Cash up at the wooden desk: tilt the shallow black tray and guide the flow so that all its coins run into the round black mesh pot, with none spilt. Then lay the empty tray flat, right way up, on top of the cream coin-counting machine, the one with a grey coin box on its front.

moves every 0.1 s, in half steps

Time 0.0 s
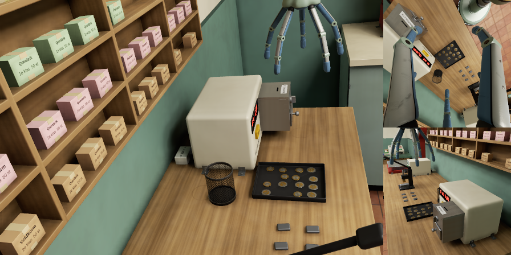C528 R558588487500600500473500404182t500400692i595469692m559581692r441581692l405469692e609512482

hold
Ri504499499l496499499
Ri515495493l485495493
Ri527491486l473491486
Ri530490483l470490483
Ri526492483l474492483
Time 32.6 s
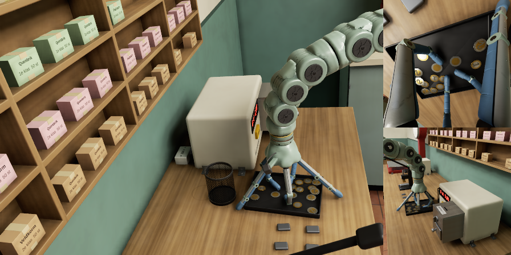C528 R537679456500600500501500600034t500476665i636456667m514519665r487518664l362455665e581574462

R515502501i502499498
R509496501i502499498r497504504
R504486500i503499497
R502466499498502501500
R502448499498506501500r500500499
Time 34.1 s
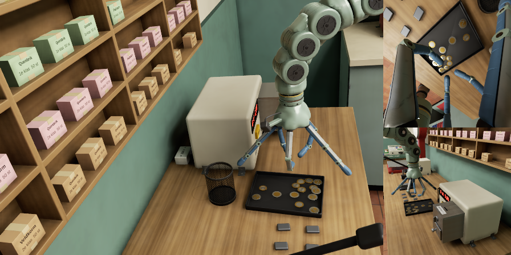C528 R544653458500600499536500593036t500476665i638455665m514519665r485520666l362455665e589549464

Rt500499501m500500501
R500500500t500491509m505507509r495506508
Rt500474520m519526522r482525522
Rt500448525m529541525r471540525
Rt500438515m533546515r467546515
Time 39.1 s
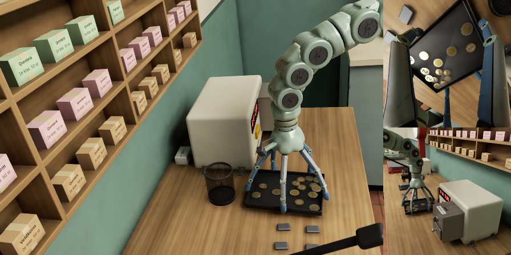C528 R540669457500600500534500594168t500405691i610464686m551570692r448571692l397467689e584563462

R504480499i493502503m485476503
R502486499t500537505m486476503
Rm486476503
Rm486476503
Rm486476503
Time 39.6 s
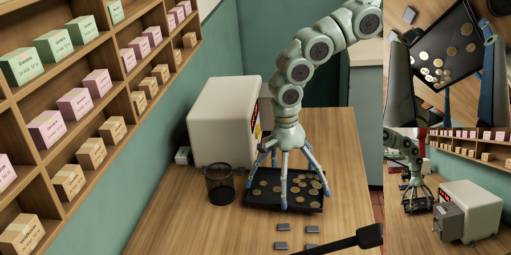C528 R540667457500600500534500594168t500405691i610464686m551571692r448571692l397467689e584561462

Rm486476503
Rm486476503
R502496499m487476503
R500486496498506505500m487476503
R498474488494514513500m487476503
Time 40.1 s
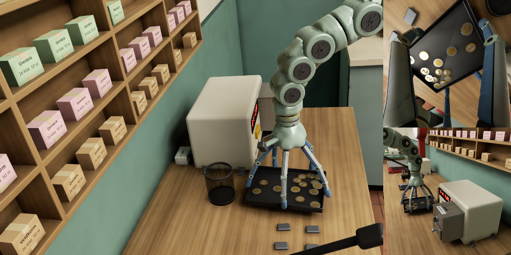C528 R540666456498600499537502593168t500405691i610464686m551571692r448571692l397467689e585559462

R496462484492520520500m487475503
R496458484492520520500m487475503
R494450483494520524500m488475503
R490444485493520526500m488475503
R482432485494516530500t501537505m488475503
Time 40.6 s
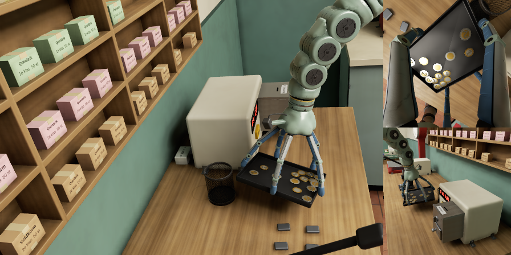C528 R537653452475597495551518584168t500405691i610464686m551571692r448571692l397467689e595544461

R471426492494512530500t501537505m488475503
R454422498494508530500t501537505m488475503
R443424502495506527500t501537505m488475503
R434428507497504527500t501537505m489475503
R431436509497504527500t501538505m489475503
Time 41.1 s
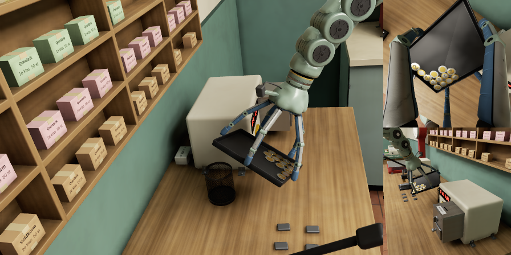C528 R521633452450586493550535579168t500405691i609464686m551571692r448572692l397467689e603534461

R426444515497504531500t501538505m489475503
R425456517495504534500t501538505m489475503r517476504
R427470521496504536500t501538505m489475503
R432484523496506536500t501538505m489475503
R437492526496506536500t501538505m489475503
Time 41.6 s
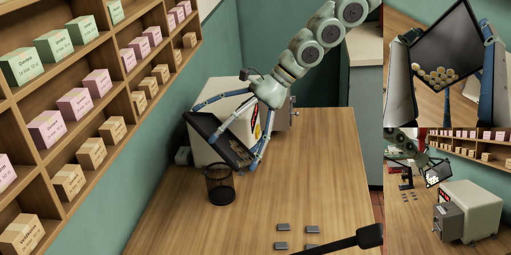C528 R500623457426567493540552576169t500405691i609464686m551571692r448572692l397467689e601537465

R440494529496504536500t501538505m490475503
R445496529498504535500t501538505m490475503e479548518
R449502530499506532500t501538505m490475503
R452506526499504530500t501538505m490474503
R456504525498504529500t501538505m490474503
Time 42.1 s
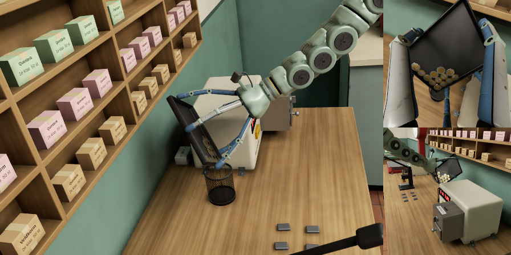C528 R484621464410543495526563573169t500405691i609464686m551571692r448572692l397467689e595550469

R475504518498502518500t501538505m490474503
Rt501538505m490474503
Rt501538505m490474503
Rt501538505m490474503
Rt501538505m490474503
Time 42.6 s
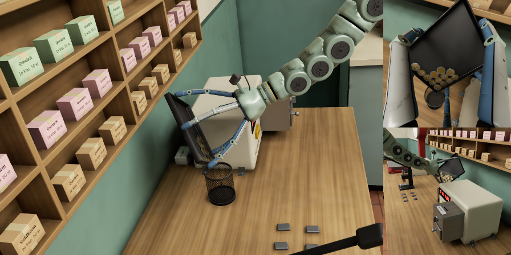C528 R482621466408538496523564573169t500405691i609464686m551571692r448572692l397467689e593555471

Rt501538505m491474503
R498498501499502503500t501538505m491474503
R488498509498502511500t501538505m491474503
R480498514496502518500t501538505m491474503
R485500512497500514500t501538505m491474503
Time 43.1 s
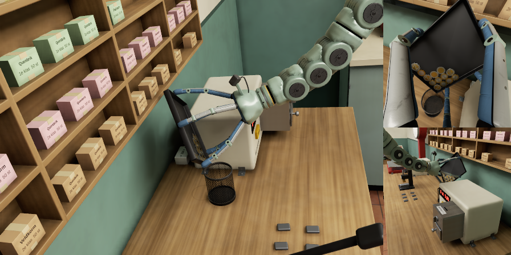C528 R479620467405530496518568571169t500405691i609464686m551571692r448572692l397467689e591559472

R501498504498500507500t501538505m491474503r517476504
R539500502t501538505m491474503
R561500503t501538505m491474503
R515498501t501538505m491474503
R452498498t501538505m491474503
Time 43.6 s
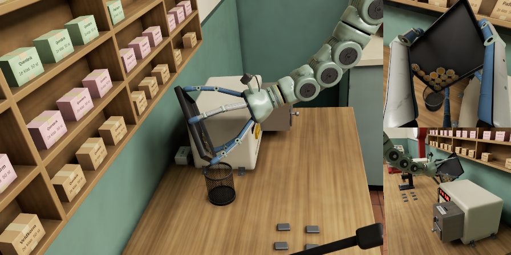C528 R486620468404528496517568571169t500405691i609464686m551571692r448572692l397467689e594557473

R446500499t501538505m491474503r517476504
Rt501538505m491474503r517476504
Rt501538505m491474503r516476504
Rt501538505m491474503
Rt501538505m491474503
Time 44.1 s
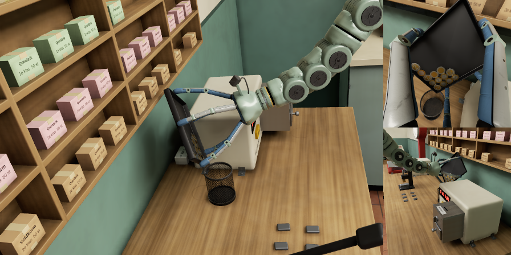C528 R479620468404528496517568571169t500405691i609464686m551571692r448572692l397467689e591560472

R500498500t501538505m491474503
Rt501538505m491474503
R502500499501500502500t501538505m491474503
R506498500500500506500t501538505m491474503
Rt501539505m491474503
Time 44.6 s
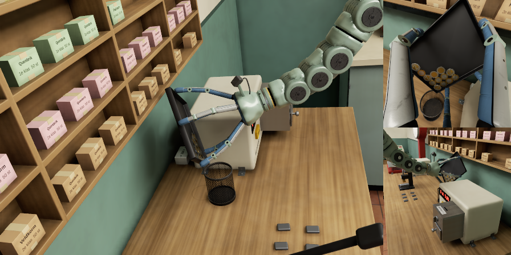C528 R479620468403526496515568572169t500405691i609464686m551571692r448572692l397467689e591561472

R509500501t501539504m491474502r516477503
R539500502t501539504m491474502r516477503
R563500502t501538505m491474503r516477504
R513496501t501538505m491474503r516477504
R450498497t501539505m491474503r516477504
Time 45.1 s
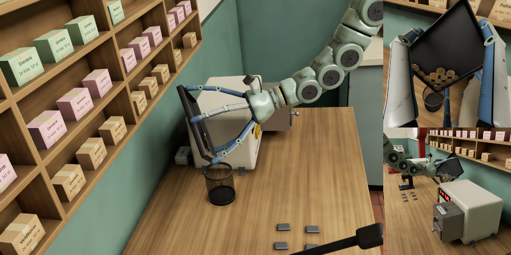C528 R484620468403526496515568571169t500405691i609464686m552571692r448572692l397467689e594559473

R445500497t501539505m491474503
Rt501539505m491474503
Rt501539505m491474503
Rt501539505m491474503
Rt501539505m491474503
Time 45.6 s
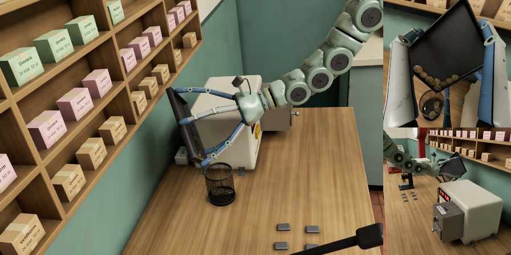C528 R480620468403526496515568571169t500405691i609464686m552571692r448572692l397467689e591561472

Rt501539505m491474503
Rt501539505m491474503
Rt501539505m491474503
Rt501539505m491474503
Rt501539505m491474503
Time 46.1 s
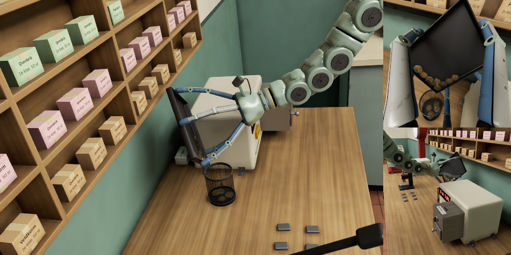C528 R480620468403526496515568571169t500405692i609464686m552571692r448572692l397467689e591561472

R501496497503500497500t501539505m491474503
R511486494510498488500t501539505m491474503
R517478489522492479500t501539505m491474503
R523476487538484477500t501539505m491474503
R522482483554476478500t501539505m491474503
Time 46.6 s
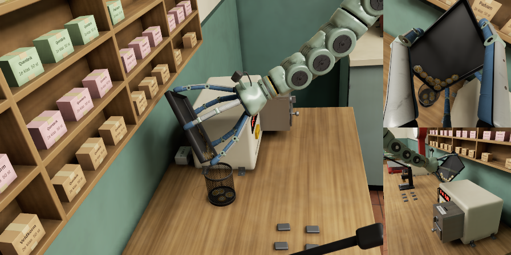C528 R484617465409540496517548586169t500405692i609464686m552571692r448572692l397467689e594552471

R519492478562468483500t501539505m491474503
R513494478565464491500t501539505m491473503
R509496479561464497500t501539505m491473503
R505496479556468501500t501539505m491473503r516478504
R502498482546472502500t501539505m491473503
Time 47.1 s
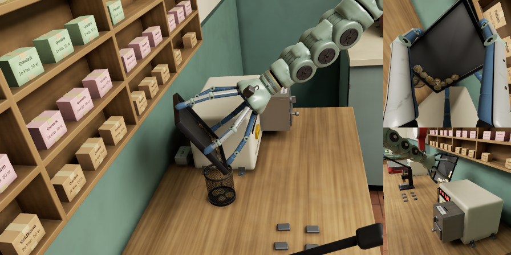C528 R487617460413548494490494599169t500405692i609464686m552571692r448572692l397467689e597547465

R501498485537476501500t501539505m491473503
R500498487530480501500t501539505m491473503
R498498488529482502500t501539505m492473503
R496500489529482504500t501539505m492473503
R494498489533480503500t501539505m492473503
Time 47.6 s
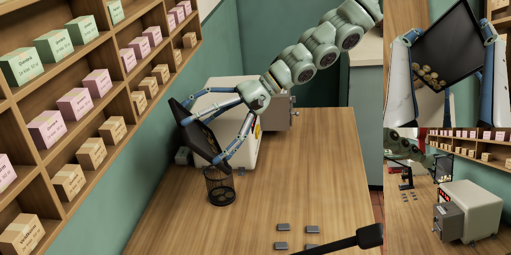C528 R486617457413548493475468591169t500405692i609464686m552571692r448572692l397467689e598548463

R493496486539476502500t501539505m492473503
R489492481544472505500t501539505m492473503
R486496480550468507500t501539505m492473503
R485502482551468506500t501539505m492473503r515479504
R486506484550470509500t501539505m492473503
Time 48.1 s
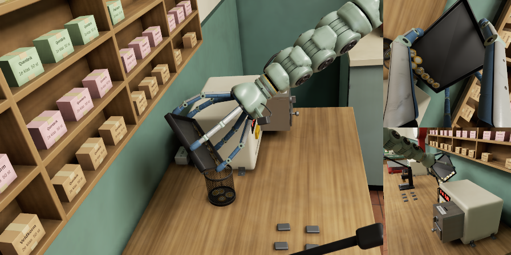C528 R482616452413548491456430556169t500405692i609464686m552571692r448572692l397467689e597552462

R485512482545472511500t501539505m492473503e506560532
R492524484536476510500t501539505m492473503
R491516486528482513500t501539505m492473503e507570547
R495512491523486515500t501539505m492473503e505562537
R494510496519490516500t501539505m492473503e503546518
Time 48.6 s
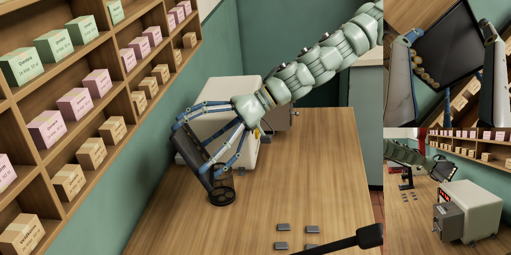C528 R480621448410541489457413525169t500405692i609464686m551571692r448572692l397467689e598568471

R495516493516490513500t501539505m492473503e500532506
R495514493511492511500t501539505m492473503e496522501
R498508494507496506500t501539505m492473503e499512498
R500502496503498503500t501539505m492473503
Rt501539505m492473503
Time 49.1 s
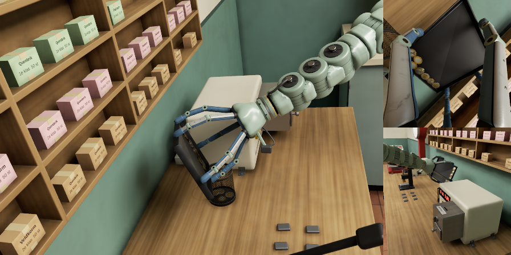C528 R479623447407536488463409517169t500405692i609464686m551571692r448572692l397467689e598574472

Rt501539505m492473503
Rt501539505m492473503
Rt501539505m492473503r514479504
R500498500500502500500t501539505m492472503
R499500503501512502500t501539505m492472503
